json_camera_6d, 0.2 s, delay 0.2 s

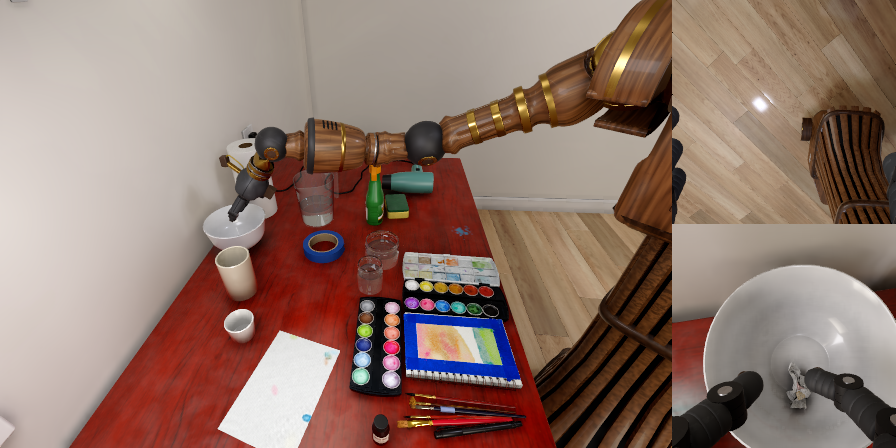R -259 -32 870, -51 61 61, 24 -57 78, 26, tips 0 -23 145, 23 100 132, 0 21 146, -23 100 132. L 557 257 43, 6 81 58, -58 -44 68, 126, tips 0 76 145, 23 -74 147, 0 -74 147, -23 -74 147. Camera 1338, -6 -81 -58
{"right": {"position": [-0.259, -0.032, 0.870], "rotation": [-0.828, -0.542, -0.144, 0.240, -0.575, 0.782], "gripper": 0.026, "thumb": [0.000, -0.023, 0.145], "index": [0.023, 0.100, 0.132], "middle": [0.000, 0.021, 0.146], "ring": [-0.023, 0.100, 0.132]}, "left": {"position": [0.557, 0.257, 0.043], "rotation": [-0.809, 0.384, -0.445, -0.584, -0.444, 0.680], "gripper": 0.126, "thumb": [0.000, 0.076, 0.145], "index": [0.023, -0.074, 0.147], "middle": [0.000, -0.074, 0.147], "ring": [-0.023, -0.074, 0.147]}}

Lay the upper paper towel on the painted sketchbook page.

{"right": {"position": [-0.252, -0.030, 0.851], "rotation": [-0.839, -0.532, -0.116, 0.252, -0.568, 0.784], "gripper": 0.030, "thumb": [0.000, -0.025, 0.145], "index": [0.023, 0.102, 0.129], "middle": [0.000, 0.023, 0.146], "ring": [-0.023, 0.102, 0.129]}, "left": {"position": [0.557, 0.257, 0.043], "rotation": [-0.809, 0.383, -0.446, -0.585, -0.444, 0.679], "gripper": 0.126, "thumb": [0.000, 0.076, 0.145], "index": [0.023, -0.074, 0.147], "middle": [0.000, -0.074, 0.147], "ring": [-0.023, -0.074, 0.147]}}
